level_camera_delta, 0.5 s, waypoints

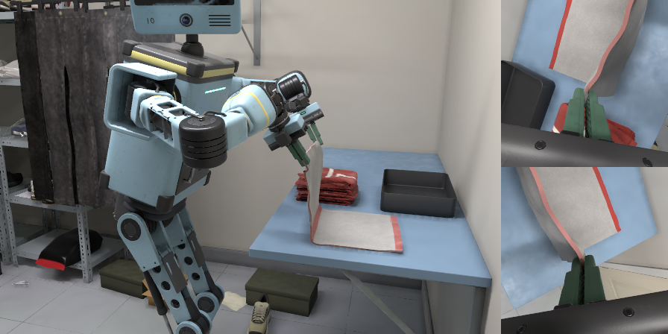R 148 299 1246, 56 83 8, 79 -49 -38, 3. L 224 300 1505, 41 83 -37, -87 49 12, 4. Base. Camera 1361, 0 25 97, 100 0 0

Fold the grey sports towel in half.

R498499501500500500497 L498498501500500500496 B554501500
